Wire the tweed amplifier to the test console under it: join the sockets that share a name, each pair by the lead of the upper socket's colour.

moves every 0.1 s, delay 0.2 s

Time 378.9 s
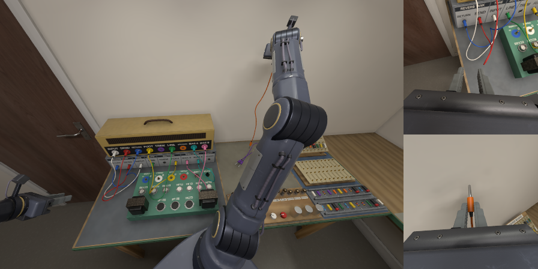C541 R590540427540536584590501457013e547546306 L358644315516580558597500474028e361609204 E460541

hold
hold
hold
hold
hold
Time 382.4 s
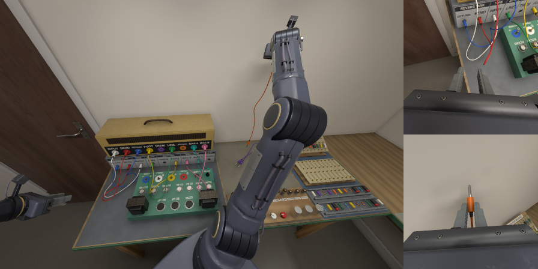C541 R590540427540536584590501457013e547546306 L358644315516580558597500474028e361609204 E460541

hold
hold
hold
hold
hold
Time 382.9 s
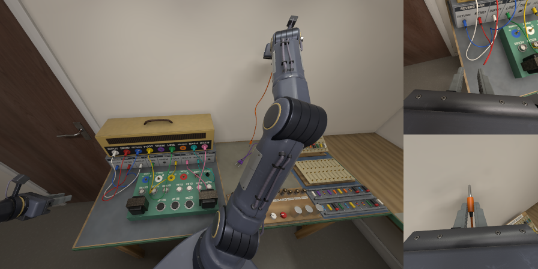C541 R590540427540536584590501457013e547546306 L358644315516580558597500474028e361609204 E460541

hold
hold
hold
hold
hold
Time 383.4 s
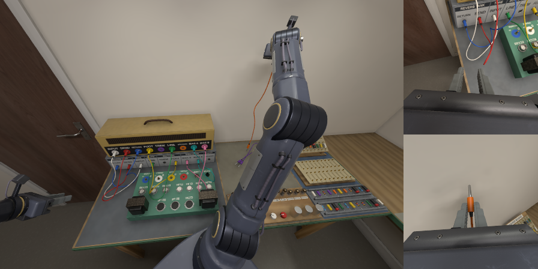C541 R590540427540536584590501457013e547546306 L358644315516580558597500474028e361609204 E460541

hold
hold
hold
hold
hold
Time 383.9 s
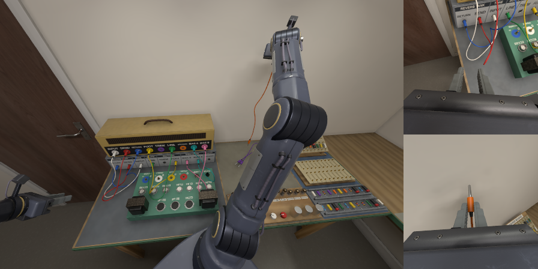C541 R590540427540536584590501457013e547546306 L358644315516580558597500474028e361609204 E460541

hold
hold
hold
hold
hold
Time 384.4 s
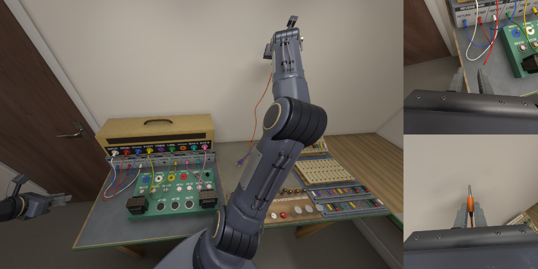C541 R590540427540536584590501457013e547546306 L358644315516580558597500474028e361609204 E460541

hold
hold
hold
hold
hold
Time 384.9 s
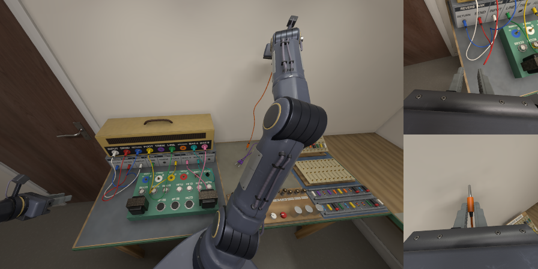C541 R590540427540536584590501457013e547546306 L358644315516580558597500474028e361609204 E460541

hold
hold
hold
hold
hold
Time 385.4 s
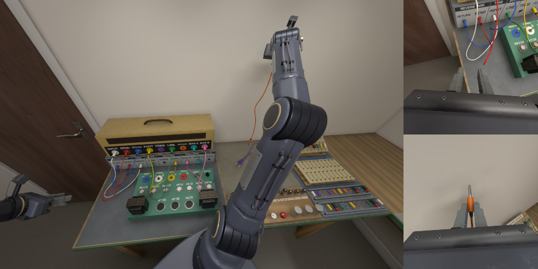C541 R590540427540536584590501457013e547546306 L358644315516580558597500474028e361609204 E460541

hold
hold
hold
hold
hold
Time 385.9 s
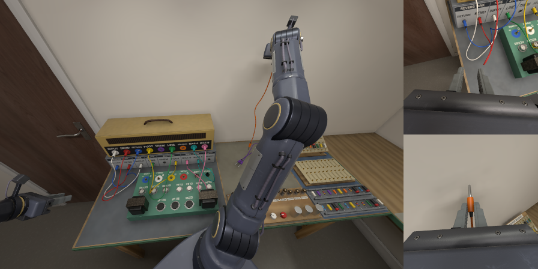C541 R590540427540536584590501457013e547546306 L358644315516580558597500474028e361609204 E460541

hold
hold
hold
hold
hold
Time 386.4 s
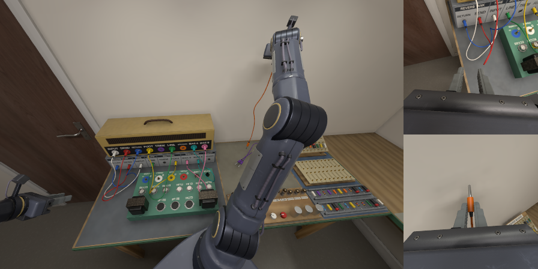C541 R590540427540536584590501457013e547546306 L358644315516580558597500474028e361609204 E460541

hold
hold
hold
hold
hold
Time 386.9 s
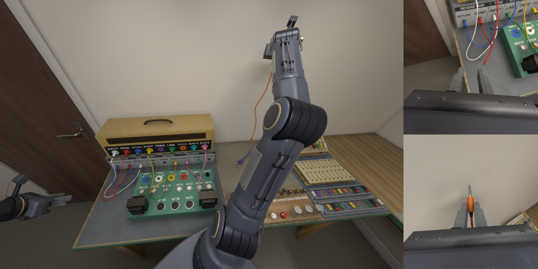C541 R590540427540536584590501457013e547546306 L358644315516580558597500474028e361609204 E460541

hold
hold
hold
hold
hold
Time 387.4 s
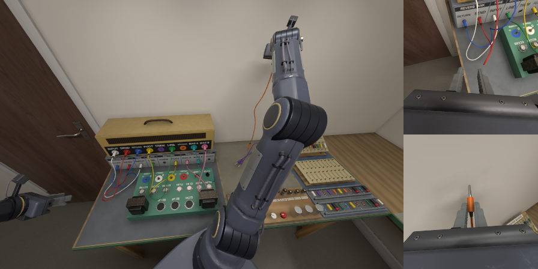C541 R590540427540536584590501457013e547546306 L358644315516580558597500474028e361609204 E460541

hold
hold
hold
hold
hold
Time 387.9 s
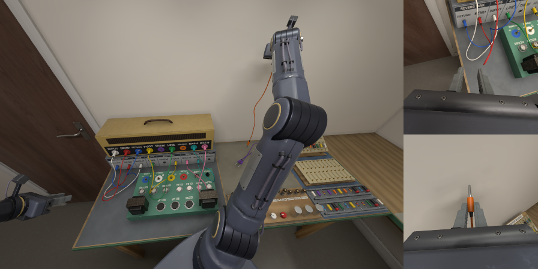C541 R590540427540536584590501457013e547546306 L358644315516580558597500474028e361609204 E460541

hold
hold
hold
hold
hold
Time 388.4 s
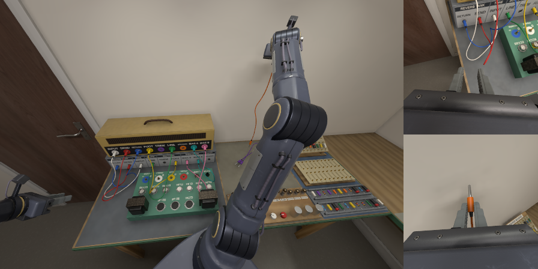C541 R590540427540536584590501457013e547546306 L358644315516580558597500474028e361609204 E460541

hold
hold
hold
hold
hold
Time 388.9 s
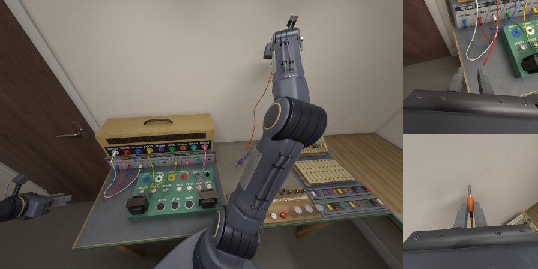C541 R590540427540536584590501457013e547546306 L358644315516580558597500474028e361609204 E460541

hold
hold
hold
hold
hold
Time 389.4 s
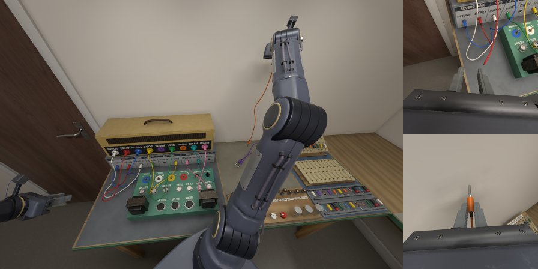C541 R590540427540536584590501457013e547546306 L358644315516580558597500474028e361609204 E460541

hold
hold
hold
hold
hold
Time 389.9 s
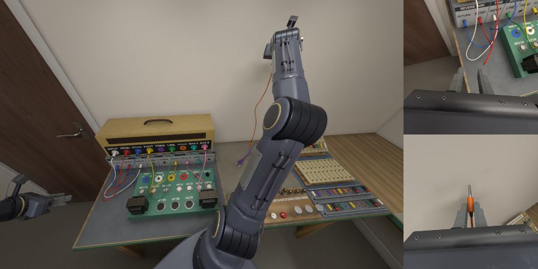C541 R590540427540536584590501457013e547546306 L358644315516580558597500474028e361609204 E460541

hold
hold
hold
hold
hold
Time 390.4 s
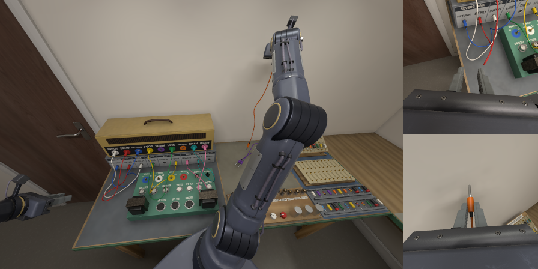C541 R590540427540536584590501457013e547546306 L358644315516580558597500474028e361609204 E460541

hold
hold
hold
hold
hold
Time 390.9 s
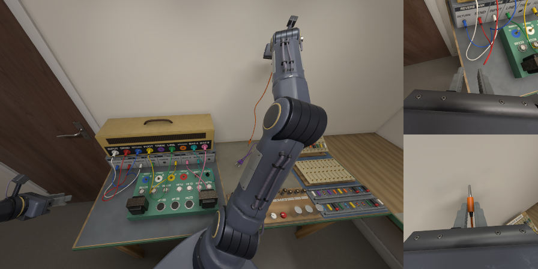C541 R590540427540536584590501457013e547546306 L358644315516580558597500474028e361609204 E460541

hold
hold
hold
hold
hold
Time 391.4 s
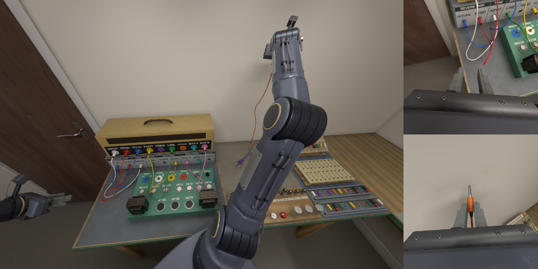C541 R590540427540536584590501457013e547546306 L358644315516580558597500474028e361609204 E460541

hold
hold
hold
hold
hold
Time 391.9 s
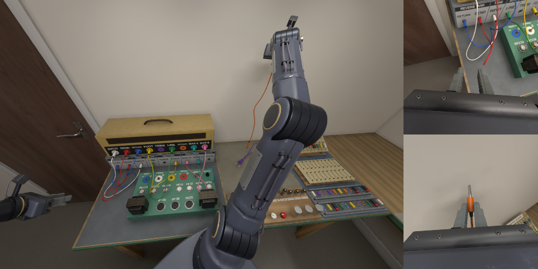C541 R590540427540536584590501457013e547546306 L358644315516580558597500474028e361609204 E460541

hold
hold
hold
hold
hold
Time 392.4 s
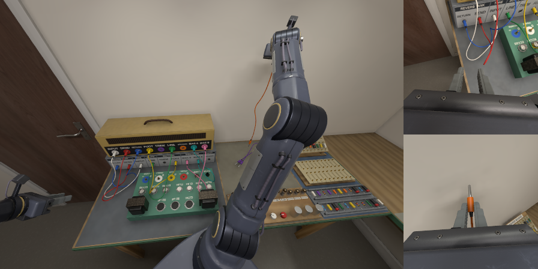C541 R590540427540536584590501457013e547546306 L358644315516580558597500474028e361609204 E460541

hold
hold
hold
hold
hold
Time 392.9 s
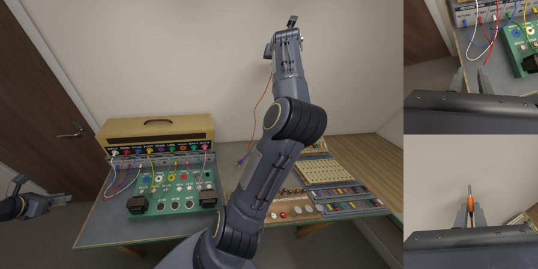C541 R590540427540536584590501457013e547546306 L358644315516580558597500474028e361609204 E460541

hold
hold
hold
hold
hold
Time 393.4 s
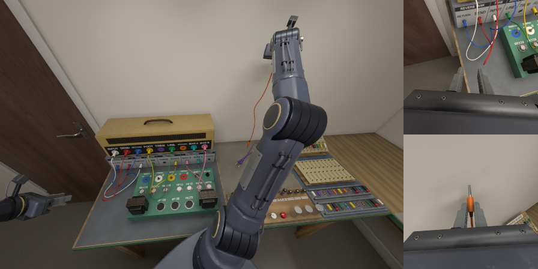C541 R590540427540536584590501457013e547546306 L358644315516580558597500474028e361609204 E460541

hold
hold
hold
hold
hold
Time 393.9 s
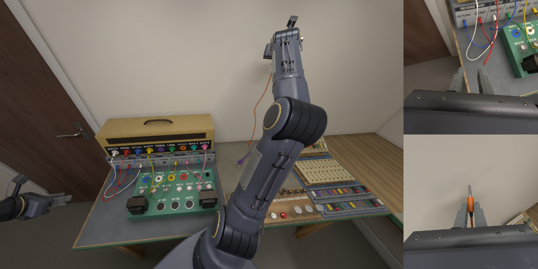C541 R590540427540536584590501457013e547546306 L358644315516580558597500474028e361609204 E460541

R511501491500503500500
R522503482500507500500
R529504475499509500500
R534504471499511501500
R536505470499512501500
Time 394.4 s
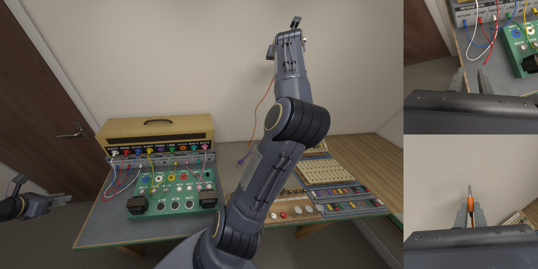C541 R594541423544536582588500453013e547545304 L358644315516580558597500474028e361609204 E460541

R537505470499513500500
R537506469499513500500
R537505468499513501500
R536505469499512501500
R536506469499512501500
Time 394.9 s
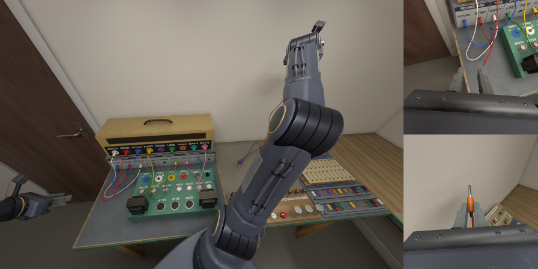C541 R613544407561538570575500434013e546543297 L358644315516580558597500474028e361609204 E460541

R536505469500513501500
R536505469500513500500
R536506469499512500500
R536508469499512501500
R531516471499512503500
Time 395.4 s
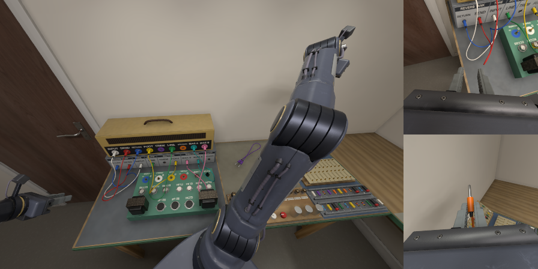C541 R632547390575539554558501419013e546542296 L358644315516580558597500474028e361609204 E460541

R525527474498511504500
R513540482497508506500
R498548491496505507500
R481548496496503508500
R468544497497501508500
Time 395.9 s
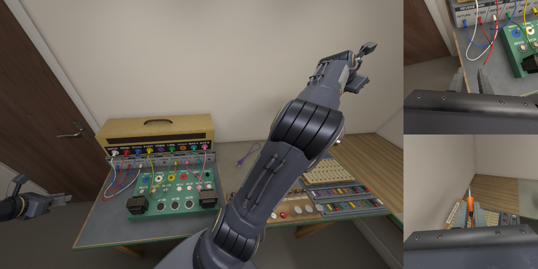C541 R646560376581546536540501409013e546543298 L358644315516580558597500474028e361609204 E460541

R461537496497500507500
R458534496497500507500
R456532496497500506500
R454531497498500506500
R454530497498500506500
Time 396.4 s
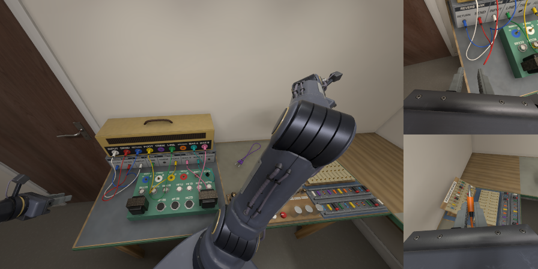C541 R630583375575558531538500408013e544541291 L358645315516580558597500474028e361609204 E460541

R455530497497499506500
R455532497497497506500e496498493
R457533498498496505500
R458534498498495505500
R459535499497493506500
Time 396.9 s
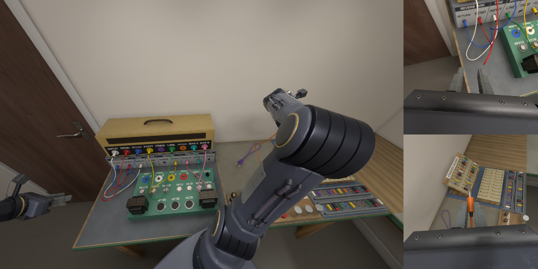C541 R604600375568567530540500408013e542539285 L358644315516580558597500474028e361609204 E460541

R461536499497492505500
R461538499497491505500
R462540499497490505500
R462541499497488505500
R464540500497487505500
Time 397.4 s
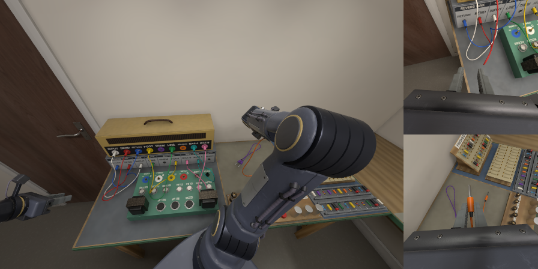C541 R581620375558574535552500414013e543539285 L358645315516580558597500474028e361609204 E460541

R464541500497486505500
R462542500496485504500
R462541499495483504500
R463541499495481504500
R463541499495479504500
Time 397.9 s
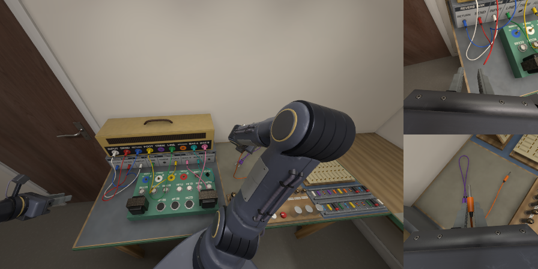C541 R560643375541581542571500430013e545542294 L358645315516580558597500474028e361609204 E460541

R463541499494477504500
R463542498493476504500
R464537499494476503500e506519533
R464531500494476502500
R467522501495477501500
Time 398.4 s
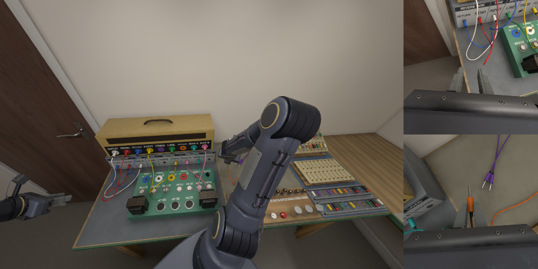C541 R540666376517588545593500464013e547548311 L358645315516580558597500474028e361609204 E460541

R469516502496479500500
R472510502498484500500
R475506502499490500500
R479503501
R484502500
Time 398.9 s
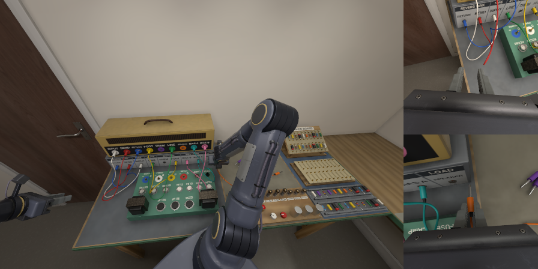C541 R522678377499592540600500503013e548556324 L358644315516580558597500474028e361609204 E460541

R492500499500500501500
R498499499
R500499499500500500500
hold
hold
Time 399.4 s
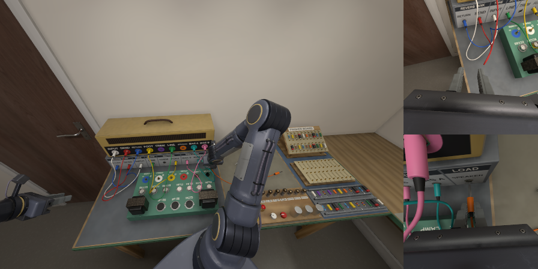C541 R514679377496592540600501507013e546558327 L358644315516580558597500474028e361609204 E460541

hold
hold
hold
hold
hold
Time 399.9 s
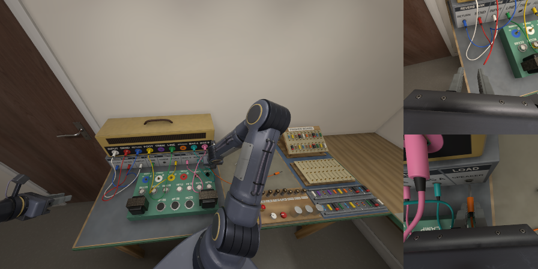C541 R514679377497592540600500507013e546558327 L358644315516580558597500474028e361609204 E460541

hold
R501500501499500500500
R501500503498500499500
R500501505498500500500
R499502506
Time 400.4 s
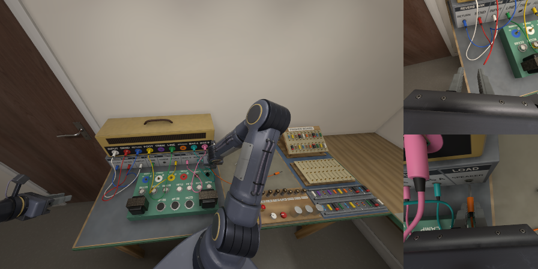C541 R514679378497592539600500507013e546558327 L358644315516580558597500474028e361609204 E460541

R500502507
R501502507501500500500
R501503505505501500500
R502504503509501500500
R502505503511500501500e515514509
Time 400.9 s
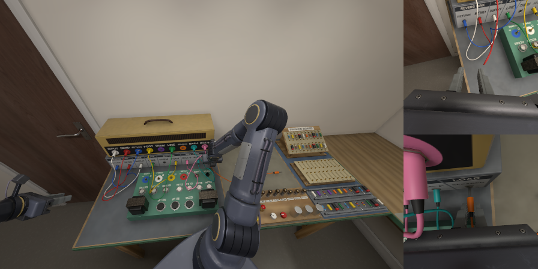C541 R514680381497592538600500508013e546560330 L358644315516580558597500474028e361609204 E460541

R501506504513500501500e523521512
R500506506514501501500e521524513
R500504508511501502500e514520510
R500501507506500502500
R500500507503500500500
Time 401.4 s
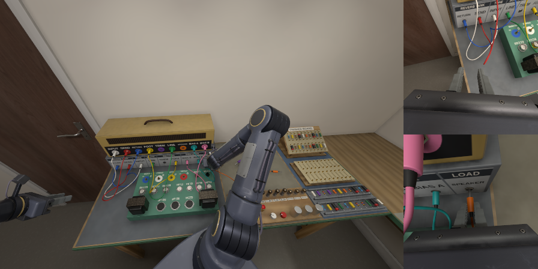C541 R514683383496582557600500507013e553567334 L358645315516580558597500474028e361609204 E460541

R500499507
R500499505
hold
hold
R500499507
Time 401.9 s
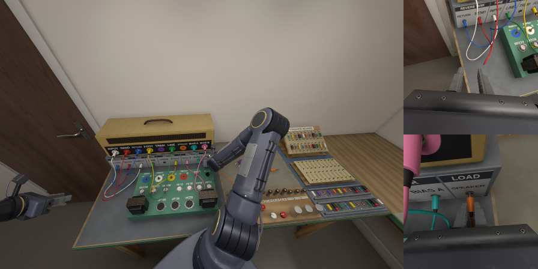C541 R514683385496580560600500507013e555570336 L358644315516580558597500474028e361609204 E460541

R500499510
R500499513
R500499516
R499499517
R500499515
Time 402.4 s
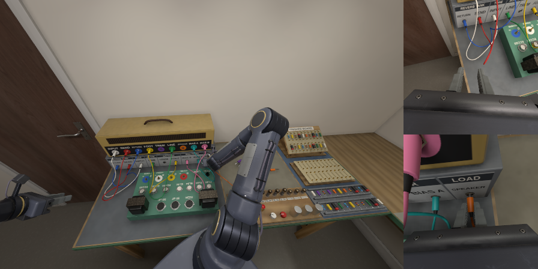C541 R513683386495580560600500507013e554570336 L358644315516580558597500474028e361609205 E460541

R500499514
hold
hold
hold
hold
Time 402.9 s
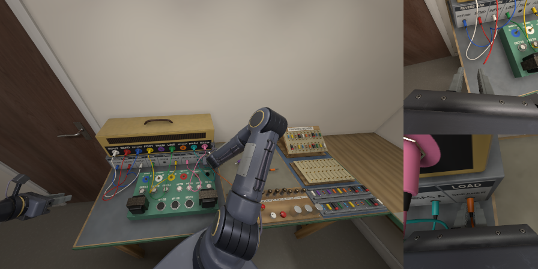C541 R513684389495581559600500507013e553570337 L358644315516580558597500474028e361609205 E460541

hold
hold
hold
hold
hold
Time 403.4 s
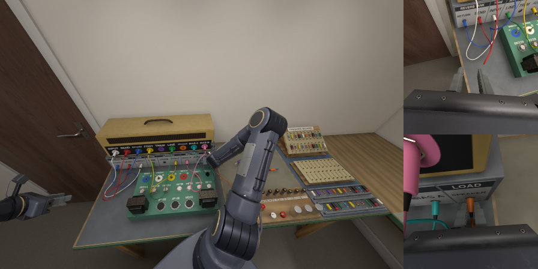C541 R513684388495581559600500507013e553570337 L358644315516580558597500474028e361609205 E460541

R500499508
R501499503504500500515
R501499502
hold
R500499502
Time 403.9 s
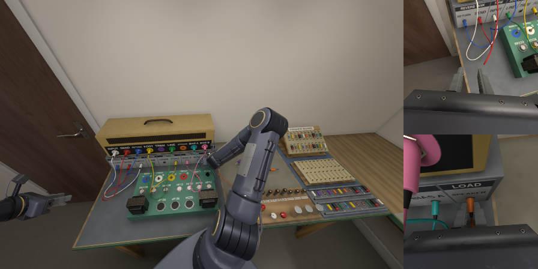C541 R514683387496580560600500507013e554570336 L358644315516580558597500474028e361609204 E460541

hold
hold
R501497497499500500500
R502491490496500500500
R503483483493500500500
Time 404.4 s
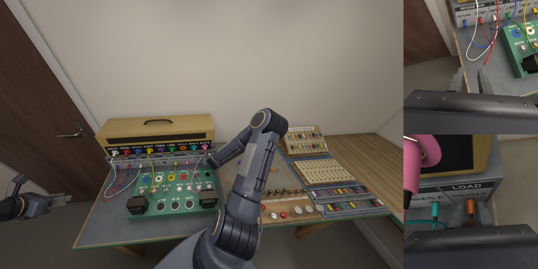C541 R513683388496579561600500507028e554571336 L358644315516580558597500474028e361609204 E460541

R505475480491503499500
R506471480491506499500e477462467
R511467485492510500500
R521462494495516500500
R532467502497517500500
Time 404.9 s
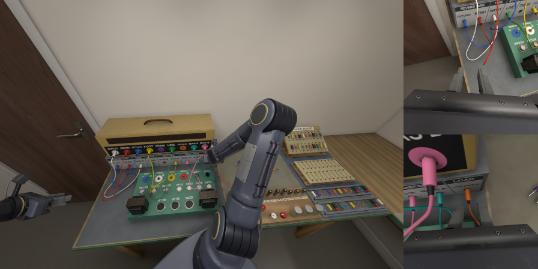C541 R516672379500587550600500501028e548556324 L359644315516580558597500474028e361609204 E460541

R544482508497510501500
R551498513497502501500
R553506516497498500500
R553508516497496500500
R553508516497495500500
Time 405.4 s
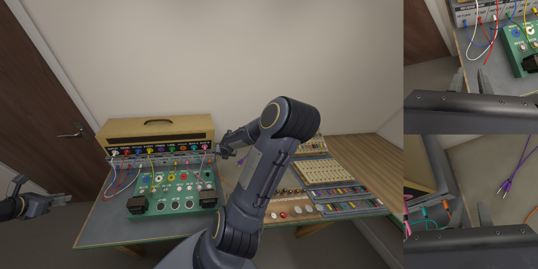C541 R537662382507589544599501483028e547548310 L358645315516580558597500474028e361609204 E460541

R551508516498492500500
R550509516498486500500e543524501
R545509515499480500500e548529497
R536508512501473500500
R524506509502468500500
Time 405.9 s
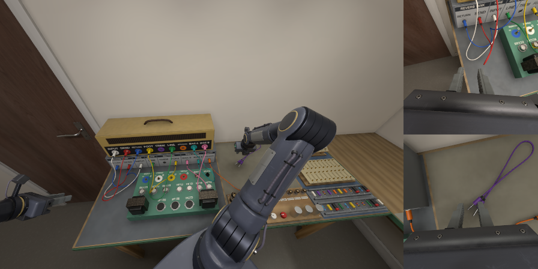C541 R564667391499592540600501501028e563556312 L358644315516580558597500474028e361609204 E460541

R512504505503466500500
R502504503504465500500
R495503500503466501500
R493503498503466502500
R492503498503465502500
